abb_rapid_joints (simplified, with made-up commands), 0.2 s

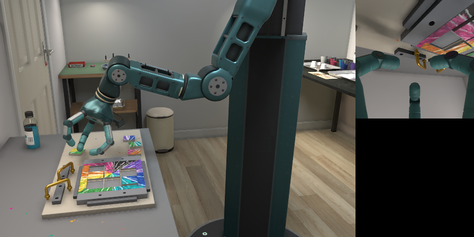R joints 63 19 89 -14 -78 -87, 351 -447 773, 60 -19 -78, 69 61 39, 50, tips 0 -34 138, 30 17 139, -28 16 138. Torso joints 613. Base. Camera 1083 68 1150, -90 -29 -32, -30 95 -1
MoveAbsJ [63.2,18.7,88.7,-13.6,-77.9,-87.5], v10, fine, tool0;
g_MoveTo 50.4;
Set_thumb [0.0,-33.6,138.5];
Set_index [29.5,17.1,138.7];
Set_middle [-28.4,16.4,137.7];
Set_torso [612.8];
Set_base [0.0,0.0,0.0];

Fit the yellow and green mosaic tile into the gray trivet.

MoveAbsJ [71.5,22.5,81.4,-0.9,-70.9,-107.6], v300, fine, tool0;
g_MoveTo 50.5;
Set_thumb [0.0,-33.6,139.0];
Set_index [29.3,17.2,138.3];
Set_middle [-28.7,16.4,137.8];
Set_base [0.2,0.0,0.0];
